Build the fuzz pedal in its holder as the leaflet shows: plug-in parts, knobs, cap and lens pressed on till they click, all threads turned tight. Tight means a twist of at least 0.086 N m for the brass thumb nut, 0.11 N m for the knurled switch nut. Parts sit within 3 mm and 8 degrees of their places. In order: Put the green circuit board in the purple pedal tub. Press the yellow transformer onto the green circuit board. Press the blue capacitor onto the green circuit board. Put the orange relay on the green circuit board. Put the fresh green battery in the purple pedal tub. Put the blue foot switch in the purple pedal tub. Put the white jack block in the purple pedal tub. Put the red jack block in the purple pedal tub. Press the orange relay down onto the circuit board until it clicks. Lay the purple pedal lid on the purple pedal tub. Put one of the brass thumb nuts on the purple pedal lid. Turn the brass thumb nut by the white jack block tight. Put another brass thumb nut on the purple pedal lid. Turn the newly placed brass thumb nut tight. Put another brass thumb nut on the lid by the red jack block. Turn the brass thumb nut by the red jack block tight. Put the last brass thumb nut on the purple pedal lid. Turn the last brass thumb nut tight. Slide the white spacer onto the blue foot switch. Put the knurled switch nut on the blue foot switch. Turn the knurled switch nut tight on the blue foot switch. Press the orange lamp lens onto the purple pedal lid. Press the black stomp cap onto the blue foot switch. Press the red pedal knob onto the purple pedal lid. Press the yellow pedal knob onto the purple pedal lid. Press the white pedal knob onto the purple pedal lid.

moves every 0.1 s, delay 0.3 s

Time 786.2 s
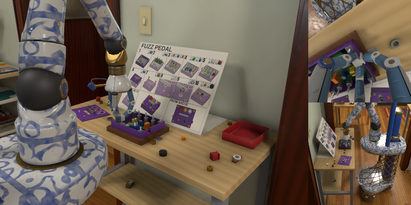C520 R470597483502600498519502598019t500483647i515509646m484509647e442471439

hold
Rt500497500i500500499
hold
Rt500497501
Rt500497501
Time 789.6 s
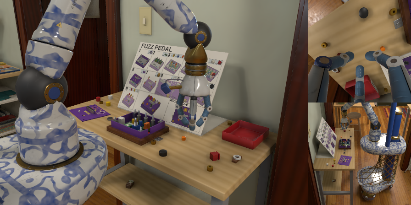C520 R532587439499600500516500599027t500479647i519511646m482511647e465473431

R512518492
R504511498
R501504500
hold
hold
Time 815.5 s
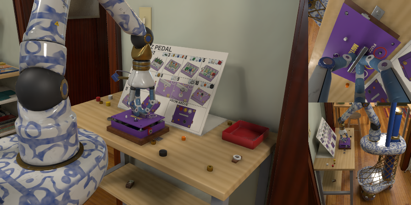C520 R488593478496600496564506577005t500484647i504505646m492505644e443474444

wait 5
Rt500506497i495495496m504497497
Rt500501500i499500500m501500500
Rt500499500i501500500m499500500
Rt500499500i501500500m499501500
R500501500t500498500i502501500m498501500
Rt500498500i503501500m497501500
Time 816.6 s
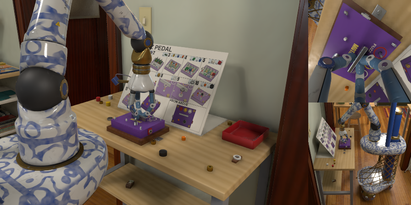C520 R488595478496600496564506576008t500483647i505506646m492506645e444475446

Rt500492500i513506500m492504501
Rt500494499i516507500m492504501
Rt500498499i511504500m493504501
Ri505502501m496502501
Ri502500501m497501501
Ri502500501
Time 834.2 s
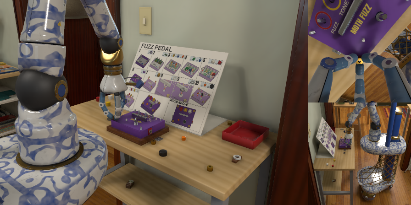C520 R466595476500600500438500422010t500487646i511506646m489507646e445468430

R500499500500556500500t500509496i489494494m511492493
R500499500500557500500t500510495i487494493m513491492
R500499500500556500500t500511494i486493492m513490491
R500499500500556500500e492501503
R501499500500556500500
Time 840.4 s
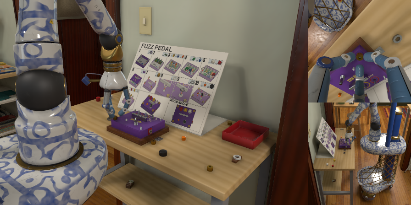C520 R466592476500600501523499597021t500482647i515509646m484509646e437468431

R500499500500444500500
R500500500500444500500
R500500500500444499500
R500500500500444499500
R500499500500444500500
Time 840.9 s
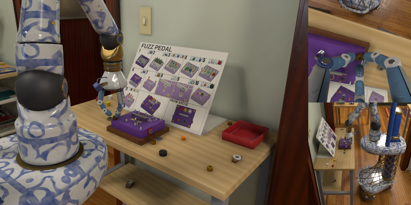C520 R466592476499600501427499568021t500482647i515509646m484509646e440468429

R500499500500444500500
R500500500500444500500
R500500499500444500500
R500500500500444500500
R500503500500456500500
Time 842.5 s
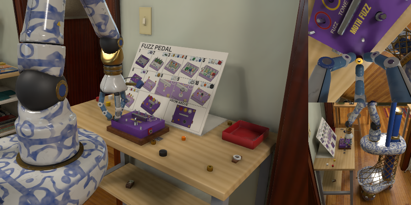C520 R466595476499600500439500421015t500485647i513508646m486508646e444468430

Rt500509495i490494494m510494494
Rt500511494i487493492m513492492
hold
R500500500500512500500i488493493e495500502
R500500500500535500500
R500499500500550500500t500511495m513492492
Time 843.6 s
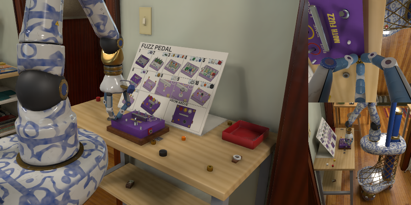C520 R466595476499600500400499495009t500488645i511505645m490508645e441469431

R500499500500556500500
R500499500500556500500
R501499500500556500500
R501499500500557500500
R501499500500557500500t500510495i485496492m512489492e490502505
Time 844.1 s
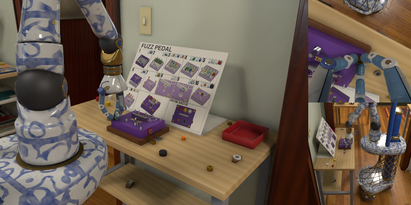C520 R466595476500600501447499585009t500488645i511505645m490508645e438469433

R501499500500556501500
R500499500500556500500
R501499500500556500500e487503506
R501499499500556500500
R500500499500556500500
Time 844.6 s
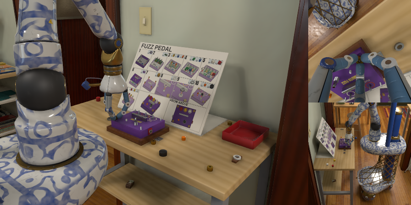C520 R466595476500600500538500592009t500487646i511505645m490507645e434470435

R500500499500556500500i484496492m511489492e483505508
R500499499500556500500
R500499499500556500500
R500499499500556500500e477510512
R500499499500556500500
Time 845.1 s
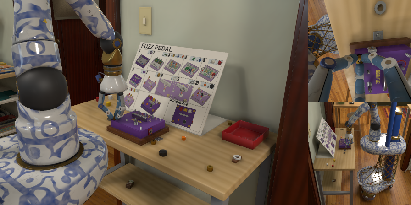C520 R466595477500600500600500501009t500487646i511506645m489507645e424472440

R500500499500556500500
R500500499500556500500i486493492m514492492
R500499499500556500500
R500499499500556500500i488492492m515494492e474521516
R500499499499556500500
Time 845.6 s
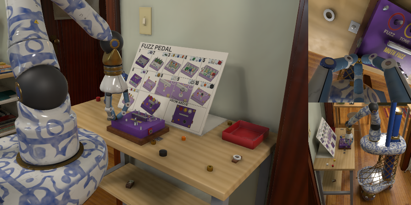C520 R467595476500600500550500413009t500487646i509508645m487504645e412479447

R499499500499543500500
R500500500500521500500
Ri487492492m514494492
hold
hold
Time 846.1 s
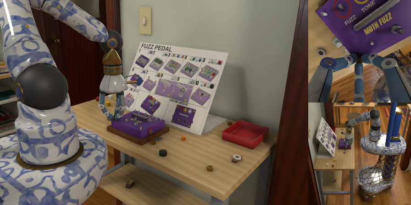C520 R467595476500600500472500404009t500487646i510507646m488505645e402488453

Rt500505497i493496496m508497496
R500499500t500499500i499500500m500499500
Ri501500500m499500500
Rt500499500i501501500m499501500
Rt500498500i502501500m499501500
Rm499501500
hold
Rt500499500i502501500m499501500
R500499499t500499500i502501500m499502500
R500498499t500498500i502501500m499502500
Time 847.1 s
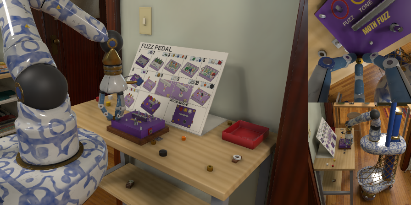C520 R467595476500600500471500404016t500484646i513509646m485507646e402488453

R500496500
R500492500i501500500
R500492500500488500500
R500496500500467500500
R501499500500452500500t500500501
R501500500500446500500
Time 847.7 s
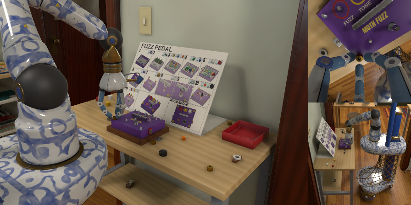C520 R467592476500600500478500403020t500482646i515509646m485509646e402486451

R500500500500446500500
R500499500500446500500
R500499500500446500500
R500500500500446500500e521489487
R500500500500447500500
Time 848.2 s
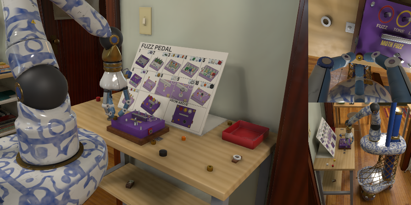C520 R467592476500600500560500420020t500482647i515509646m485509646e412478445

R500499500500447500500
R500499499500446500500
R500500500500446500500
R500500500500447500500e513496493
R500499500500447500500
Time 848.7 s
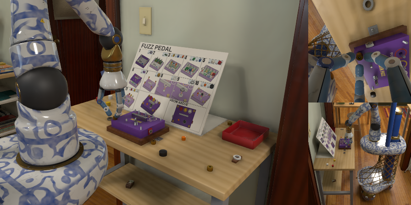C520 R466592476500600500598500519020t500482647i515509646m485509646e426470436

R500500500500446500500
R501500500500446500500
R500500500500446500500
R499499500500446500500
R500503500500459500500
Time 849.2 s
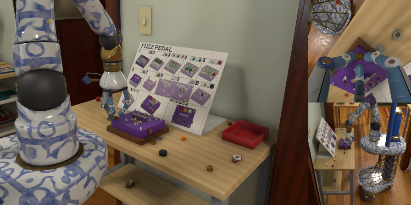C520 R467592476500600501535499594020t500482647i515509646m485509646e433469432

R500508500500480500500
R500509500
R500505500
hold
hold
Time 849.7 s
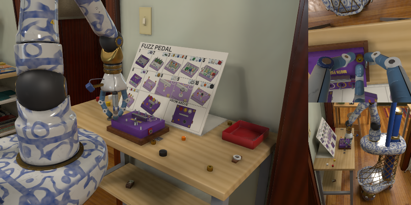C520 R466594476500600501477499597020t500482647i515509646m485509646e436469433

Rt500504500i499499501m502499501
Rt500506500i497498501m504498501
Rt500506499i496497500m504498500
Rt500502499
Rt500505497i494496496m506496496
Rt500511494i488493492m513492492
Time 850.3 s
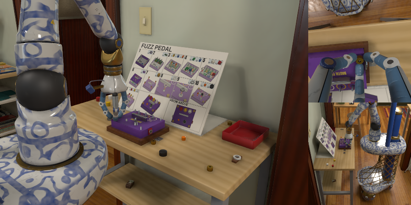C520 R466595476500600501478499597015t500486647i514508647m487508647e436469434

Rt500516491i482490488m519489487
Rt500518490i480489486m521488485
R500499500500504500500t500518489i479489485m522487484
R500499500500523500500e493501504
R501499500500543500500
R500499500500553500500m522486484
R500498500500555500500
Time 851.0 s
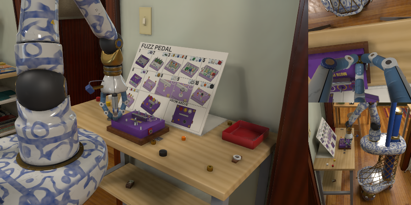C520 R466595476500600501485499599008t500488645i511505645m489506645e436469434

R501498500500555500500e486504506
R501499500500554500500t500517490i477491485m521485484
R500499500500554500500
R501498500500555500500
R501499500500555500500e480507509
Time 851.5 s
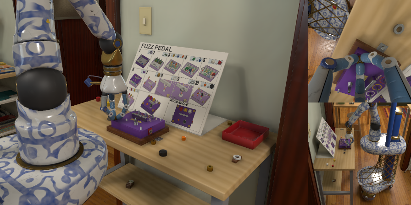C520 R466595476500600500574500567008t500489645i512504645m490507645e430470437

R500499499501555500500i477492486m520484484
R500498499500554500500e477510511
R501498499500554500500
R501499499500555500500i476493485
R500499499500555500500
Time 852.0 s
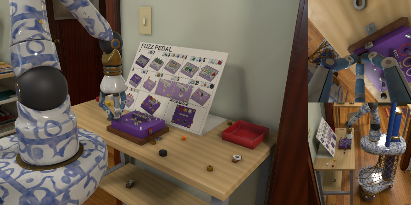C520 R466595476500600500592500461008t500488645i511504645m490507645e418475443

R500499499500555500500e474519515
R500499499500551500500
R500499499500532500500t500518490i475495485m518481484
Rm516479485
Rm515478485
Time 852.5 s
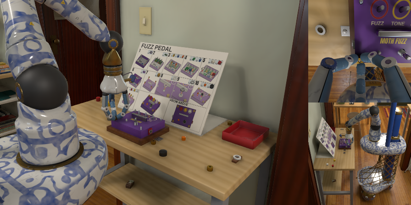C520 R467595476500600500525500403008t500488645i512504645m492509645e408482450

hold
R501499500499503500500i474496485m514477485
R501499500499520500500
R501499500500534500500
R501499500500526500500t501519489i477493486m514477485
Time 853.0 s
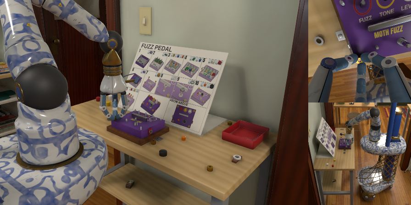C520 R467595476500600500506500400008t500488646i512504645m493509645e404485452

R500499499500511500500
hold
Rt501518490i478495487m519484485
R500500499500503500500
R500499499500519500500
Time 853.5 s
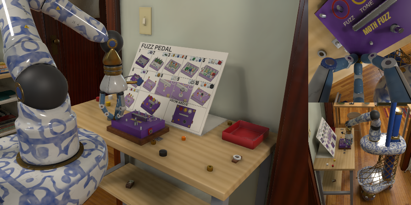C520 R467595476501600500472500404009t500488646i510506645m487503646e401489454

R500499499500534500500t501517490i479495488m519485485
R499500500500526500500
Rm520489486
Rt500506497i487492492m514504495
Rt500507496i487492491m515504494
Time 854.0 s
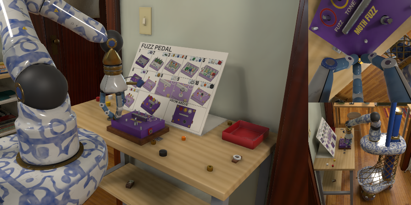C520 R467594476501600500442501419000t500495642i507505644m492493641e398493456

Rm514501494
Rt500502499i491495495m510503497
Rt500493503i501500500m501509502
R498502500t500487504i508505503m494513504
R498502500i508505503m494513504
Rt500488505i507505503m495512504
Rt500495502m498509502
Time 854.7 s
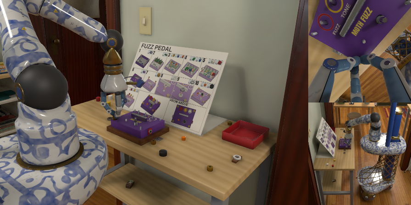C520 R467594476501600500441501420002t500494642i508504644m489494642e398493456

R500499500t500499501m500504501
R500497500
R500493500
R500491500500497500500m500499500
R500494500500481500500
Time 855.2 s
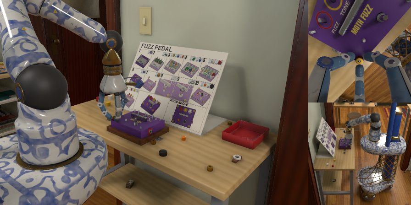C520 R467595476501600500441500419022t500481647i516510647m484510647e397493456

R500498500500463500500e511486491
R501499500500455500500
R500500500499454500500
R500500499500454500500
R500500499500454500500
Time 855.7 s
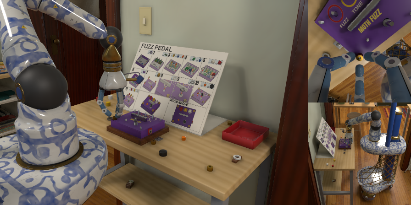C520 R467592476501600500466500406022t500482647i516510647m483509647e399489453

R500499500500454500500
R500500501500457500500
R500505500500474500500
R500509499500491500500
R500507500
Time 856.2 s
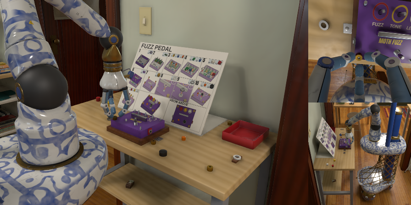C520 R467592476500600500550500414022t500482647i516510647m483509647e410479446

hold
hold
hold
Rt500506500i495497500m505498500
hold
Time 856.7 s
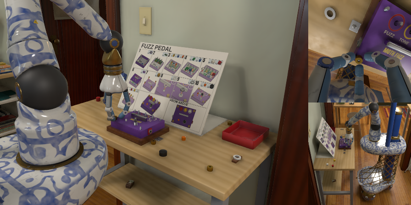C520 R467595476500600500569500428022t500482647i516510647m483509647e414478446

Rt500506499i495496499m505497499
Rt500504498i497498498m503498498
Rt500508496i492495495m508495495
Rt500512494i488493492m513492492
R500500500500510500500t500514493i486492491m515491491
R500500500500529500500t500511494i490494494m511493493e485511509
R500499499500542500500t500511494i489494494m512493493
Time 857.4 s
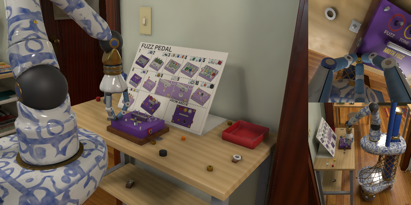C520 R467595476500600500569500428011t500486647i511506646m488507646e414478446

R501499499500546500500t500513493i487494492m513491491
R501500500500536500500t500515492i482494490m515487489
R500500500500517500500t500517490i480495488m516484487
Rt500514492i483498492m513484490
Rt500507496i486496492m513489491
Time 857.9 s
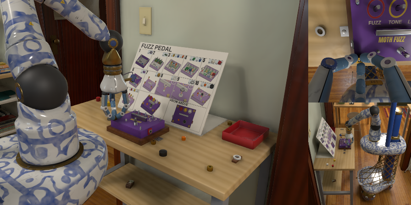C520 R467595476500600500515500401008t500488646i510502644m491509645e405484451

Rt500508495i485495491m514489490
Rt500507496i487496492m512490491
Rt500500499i495501497m504494496
Rt500492502i504506502m495499501
Rt500489503i507508503m492501502
Rt500488504m491502503
Rt500487505i505504502m492503503
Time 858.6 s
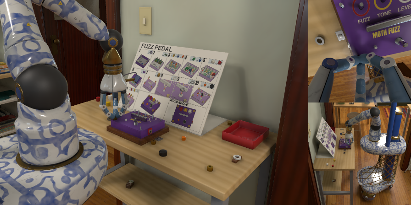C520 R467594476500600500506500400003t500492643i509503643m492507644e405484451

Rt500494502i502501501m497501501
R500498499t500500501m500501500
Rt500503499m501500499
R500499500
hold
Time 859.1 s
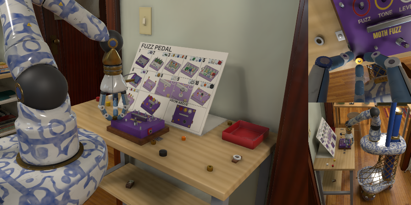C520 R467594476500600500507500400023t500479647i516509647m483510647e405484451

hold
R503492498500498500500
R508484494500493500500
R520481482500479500500
R532483471499466500500
R542487463499456500500
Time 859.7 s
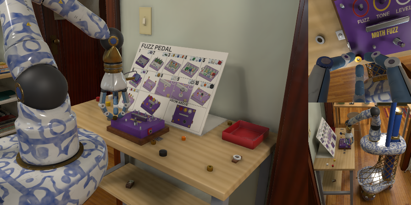C520 R468591475500600500511500401021t500482646i516509647m484510646e406482448

R547491459500450500500
R550494457500448499500
R550496457500448499500e548489478
R550499457499447499500e542497489
R550501457499447499500e540502497
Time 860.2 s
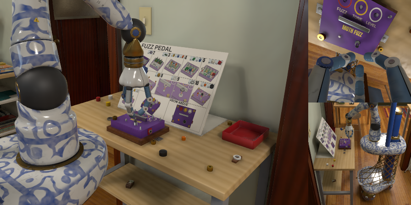C520 R491584456500600501580501440021t500482646i516509647m484510646e432469434

R551504456499448499500e541506502
R550506456499448499500e543509504
R549510457500448499500e547512502
R548514458500450499500
R543518462500456499500
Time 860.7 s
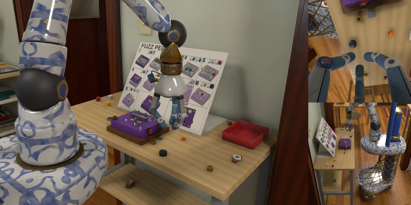C520 R515585435499600501597500524021t500482646i516509647m484510646e450470432

R535521470500464499500
R522521481500476498500
R511519490500488498500
R504511496500495499500
hold
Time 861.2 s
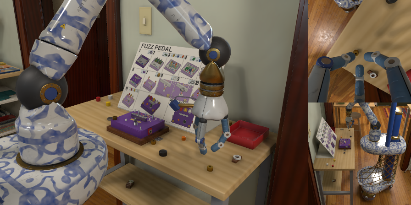C520 R537594416499600501550500586021t500482646i516509647m484510646e475478430

hold
hold
hold
R500507500499501500500t500498500i502501500m499500500
R499514500
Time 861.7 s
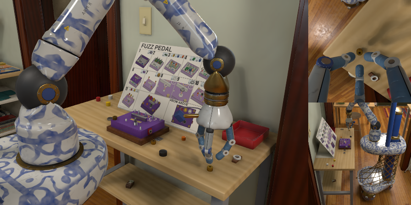C520 R539598415500600501544499590021t500482646i516509647m484510646e480480429

R499515500t500499500
R500512500
R500509500
R500507500
hold
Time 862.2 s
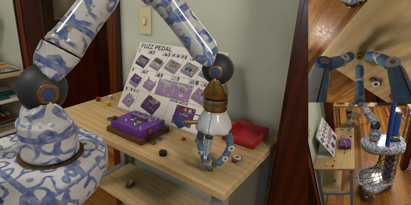C520 R539603414500600500545500589024t500480646i517510647m483510646e483482430

R500501500
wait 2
Rt500502500i497498500m502499500
Rt500505500i496497500m504498500
Ri495497500
Rt500505500i495497500m504498500
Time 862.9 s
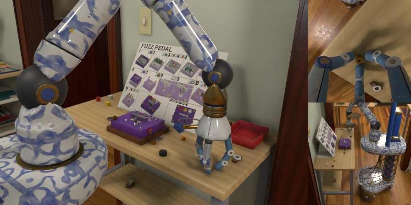C520 R539606415500600500545500590024t500480646i518510647m483510646e484484430

Rt500505500i495497500m504498500
Rt500505500i495497500m504498500
Rt500501499i497499498m501499499
Rt500504498i493496496m505497497
Rt500507496i490494494m508495495
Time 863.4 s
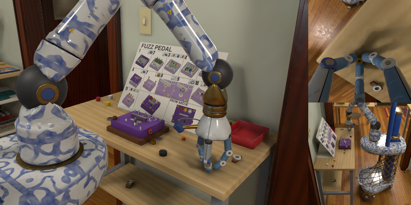C520 R539606415500600500545500590012t500487647i512507648m488507647e484484430

Ri492495495
hold
Rt500506497m508496496
hold
R500498500
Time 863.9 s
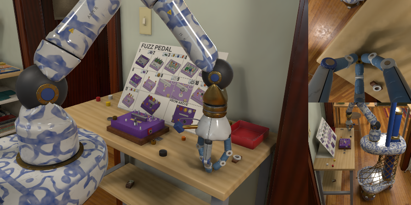C520 R539606415500600500545500590010t500487646i510506647m488507646e484484430

R500491501500499500500
R498483503500497500500
R493476513500488500500
R487472525500476500500
R480474537500465500500e468483500
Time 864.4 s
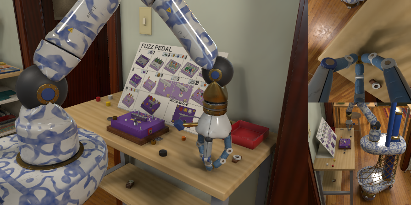C520 R539603415500600500544500590010t500487646i510506646m488507646e484483430

R475480545500457500500
R474486549500453500500
R474490549500453501500
R475493550500453501500
R474496550500453500500
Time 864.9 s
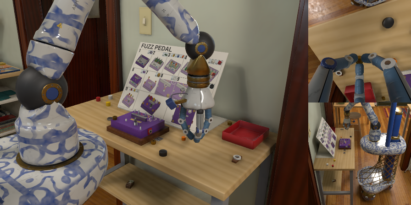C520 R529591433501600500486500599010t500487646i510506646m488507646e469474429

R474499549500453500500
R474500548500454500500
R477503544500458500500
R481505537500465500500
R487507526501475501500
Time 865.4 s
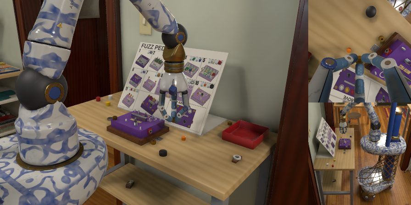C520 R514588459501600500414501551010t500487646i510506646m488507646e460471429

R491508516501485501500
R496505507501493500500
hold
hold
hold
